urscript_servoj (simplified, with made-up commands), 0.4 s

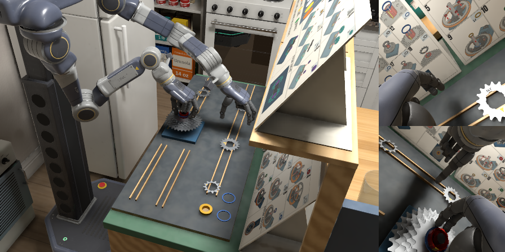R joints -72 23 40 106 -33 -89 21, 436 5 95, 0 0 -100, 100 0 0, 40, tips 15 18 125, 24 74 126, 6 73 126, -10 43 56, -22 41 51. L joints 17 60 -72 73 26 -72 53, 619 50 85, 2 0 -100, -100 0 -2, 84, tips 15 3 124, 24 -96 126, 6 -97 125, -10 -40 66, -21 -39 60. Torso joints 663. Base. Camera 780 -1077 899, -23 76 -61, 95 30 3
right: servoj([-1.2619, 0.4034, 0.6899, 1.8586, -0.5682, -1.5512, 0.3657])
right: rq_move(148)
right: set_thumb([0.015, 0.018, 0.125])
right: set_index([0.024, 0.074, 0.126])
right: set_middle([0.006, 0.073, 0.126])
right: set_ring([-0.010, 0.043, 0.056])
right: set_little([-0.022, 0.041, 0.051])
left: servoj([0.2889, 1.0405, -1.2512, 1.2784, 0.4507, -1.2597, 0.9205])
left: rq_move(31)
left: set_thumb([0.015, 0.003, 0.124])
left: set_index([0.024, -0.096, 0.126])
left: set_middle([0.006, -0.097, 0.125])
left: set_ring([-0.010, -0.040, 0.066])
left: set_little([-0.021, -0.039, 0.060])
set_torso([0.663])
set_base([0.000, 0.000, 0.0000])

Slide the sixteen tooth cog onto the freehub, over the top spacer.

right: rq_move(132)
right: set_thumb([0.015, 0.016, 0.125])
right: set_index([0.024, 0.078, 0.126])
right: set_middle([0.006, 0.076, 0.126])
right: set_ring([-0.010, 0.041, 0.064])
right: set_little([-0.021, 0.039, 0.057])
left: rq_move(32)
left: set_middle([0.006, -0.096, 0.125])
